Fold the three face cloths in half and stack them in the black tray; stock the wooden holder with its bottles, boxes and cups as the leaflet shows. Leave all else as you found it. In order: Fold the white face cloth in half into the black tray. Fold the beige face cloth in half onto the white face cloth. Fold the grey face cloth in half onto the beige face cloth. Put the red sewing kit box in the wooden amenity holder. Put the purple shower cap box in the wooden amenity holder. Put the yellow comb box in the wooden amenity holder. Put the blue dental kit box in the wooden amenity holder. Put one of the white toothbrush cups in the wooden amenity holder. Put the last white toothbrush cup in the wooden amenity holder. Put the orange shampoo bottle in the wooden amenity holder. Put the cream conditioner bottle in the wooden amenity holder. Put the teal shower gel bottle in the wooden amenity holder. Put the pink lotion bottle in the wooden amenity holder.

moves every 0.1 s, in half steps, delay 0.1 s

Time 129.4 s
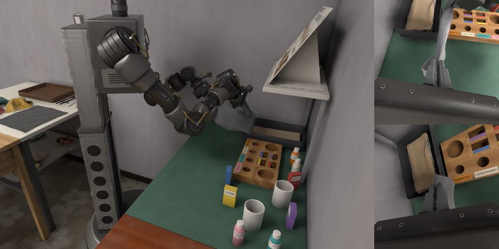C528 R579627523559581504460532414004e504612466 L539625546566571476455512412004e453631595

hold
hold
hold
hold
hold
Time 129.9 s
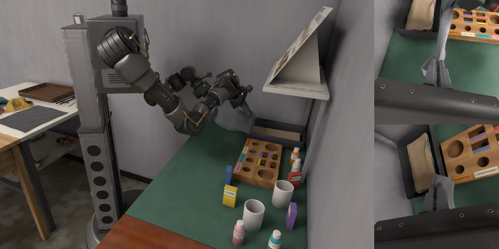C528 R579627523559581504460532414004e504612466 L539625546566571476455512412004e453631595

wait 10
B503500502
B513500508
B529500517
B543501526
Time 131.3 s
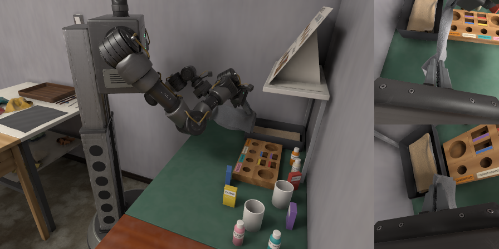C528 R583625526559581505463533413004e511612469 L543625549567570478457513411004e457631597

L509506504 B549501531
R509506501 B548501530
L494496501 B540501525
B525501516
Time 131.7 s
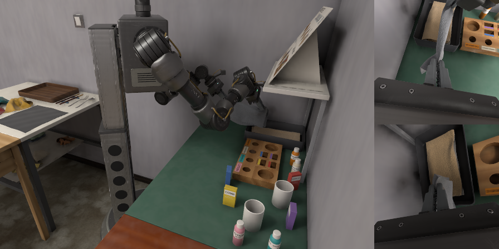C528 R605627545557581510470532410004e534612479 L563626563568571483465512407004e470631601

L492494497
hold
hold
R502500497
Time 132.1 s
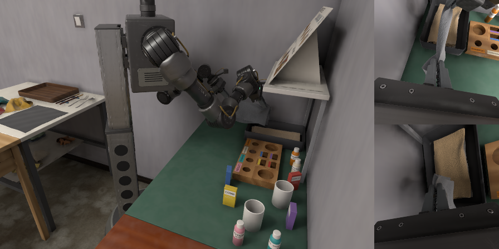C528 R605626545558581510471532410004e537612481 L562625563569571484465513407004e471631602

hold
hold
L497498500
hold
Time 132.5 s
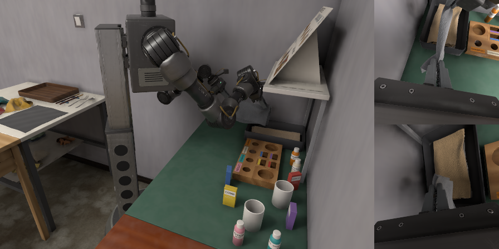C528 R605627545558581510470532410004e537612480 L563625564569571484465512407004e471631602

hold
hold
R502500501500500500500 L502500501
R500500500
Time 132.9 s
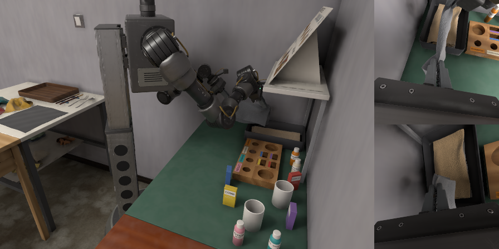C528 R605627545558581510470532410004e537612481 L563625564569571484465512407004e471631602

hold
hold
hold
hold
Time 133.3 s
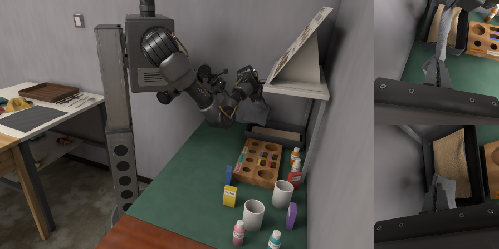C528 R605627545558581510470532410004e537612481 L563625563569571484465512407004e471631602

hold
hold
hold
hold
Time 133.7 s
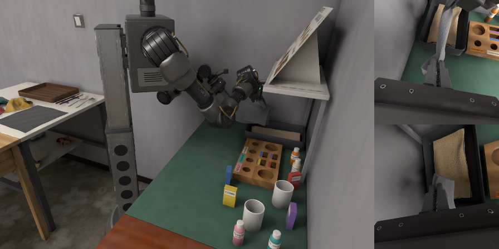C528 R605627545558581510470532410004e537612481 L563625563569571484465512407004e471631602

hold
hold
hold
hold
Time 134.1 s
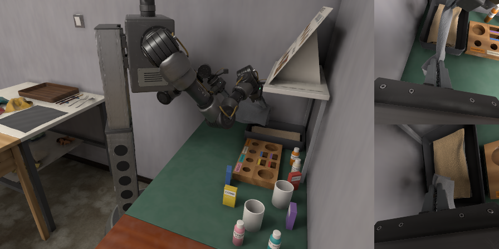C528 R605627545558581510470532410004e537612481 L563625563569571484465512407004e471631602

hold
hold
hold
hold
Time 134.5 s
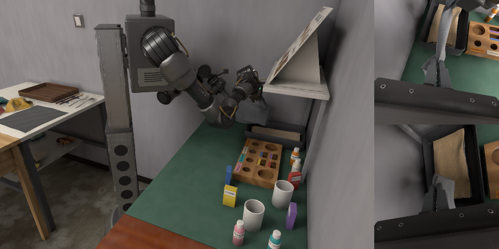C528 R605627545558581510470532410004e537612481 L563625563569571484465512407004e471631602

hold
hold
hold
hold
Le492504490
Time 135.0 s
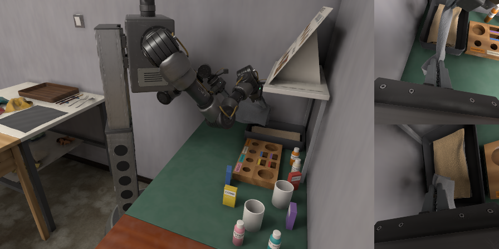C528 R605627545558581510470532410004e537612481 L563625563569571484465512407004e471631602

Le483506471
Le479508461
Le481506465
hold
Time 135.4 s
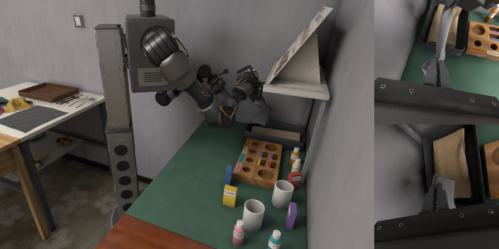C528 R605627545558581510470532410004e537612481 L563625563569571484465512407004e468632595

hold
hold
hold
hold
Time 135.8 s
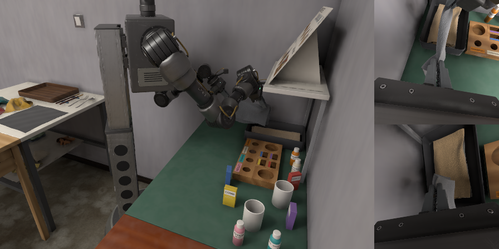C528 R605627545558581510470532410004e537612481 L563625564569571484465512407004e468633594

hold
hold
hold
hold
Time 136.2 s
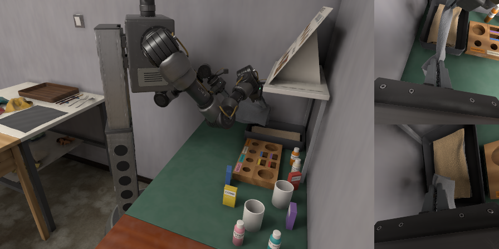C528 R605627545558581510470532410004e537612481 L563625563569571484465512407004e468633594

hold
hold
hold
hold
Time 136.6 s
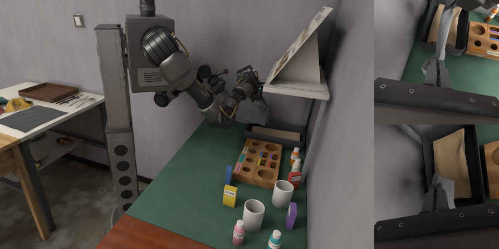C528 R605627545558581510470532410004e537612481 L563625563569571484465512407004e468633594

hold
Le508498520
Le515494535
R504500501504498498500 L502498501e517496521
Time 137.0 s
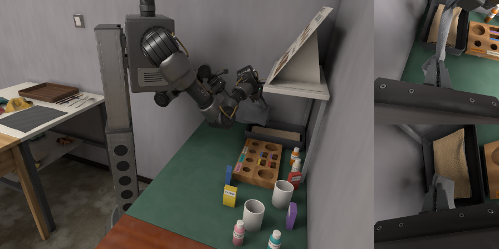C528 R605626545558581510470532410004e537612481 L563625563569571484465513407004e469632598

R510504502512496496500 L507498505499500504500e514498488
R513506502518494495500 L510498507498500506500e514500466
R517504500519494494500 L514496505498500506500e518498464
R520506499520494492500 L515498506498500506500e522496472
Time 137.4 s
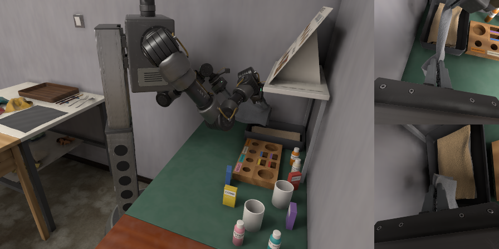C528 R607627546559578520475542413004e536613477 L565625564566573483464510407004e471632592

R523506502522494493500 L519498508500502507500
R525506503521494495500 L521498505498502506500
R526504501521496495500 L522496503498500506500
R527502500522496493500 L523496502498500506500
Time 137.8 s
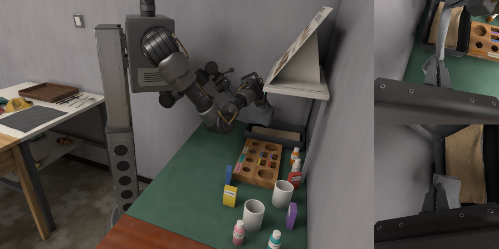C528 R612628547560573533480554418004e535615473 L569625565563575481463507407004e477631586

R528502498522494493500 L523496502500502507500
R529504496522494493500 L524498500500502507500
R529504496522494493500 L527496500498502506500
R531502497520496492500e502500472 L527498500498502506500
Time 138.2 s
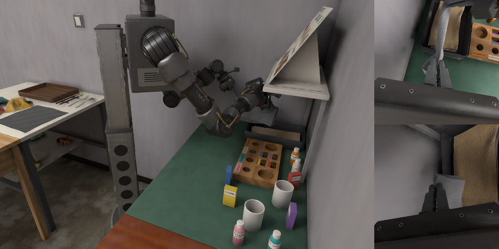C528 R617629547561564546485566426004e534616468 L575625566559578480462505408004e483629582

R532502496522496493500e504498476 L527498497498502506500
R535502495518496495500 L531498497501500506500
R539504493513496499500 L537498496504498508500
R546502491508498503500 L542498495507498507500
